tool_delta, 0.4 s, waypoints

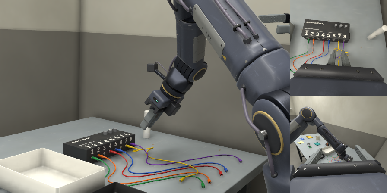R 324 -33 992, -99 8 -9, -11 -22 97, 110. L 20 267 1073, -47 82 33, 58 0 82, 17. Camera 371, 1 17 99, 100 -5 0

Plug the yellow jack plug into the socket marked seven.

done
